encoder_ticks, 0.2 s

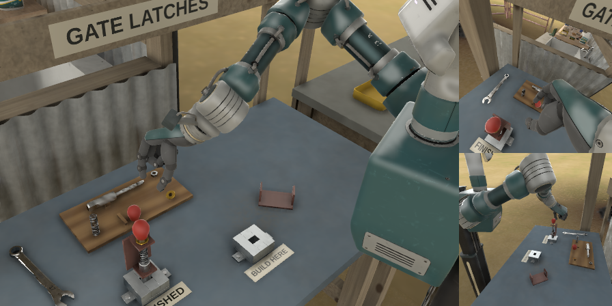R joints 118 10 -112 111 66 -62 127, 497 157 230, 5 36 -93, 99 -15 -1, 22, tips 15 21 125, 16 72 126, 6 44 75, -10 40 66, -22 39 60. Torso joints 724. Base. Camera 15 666 837, 41 -68 -61, -84 -55 5
3392,2167,777,3306,2799,1347,3496,22,15,21,125,16,72,126,6,44,75,-10,40,66,-22,39,60,724,0,0,2048

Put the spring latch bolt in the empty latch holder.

3321,2196,734,3244,2700,1414,3510,22,15,21,125,15,72,126,6,44,75,-10,40,66,-21,39,60,724,0,0,2048
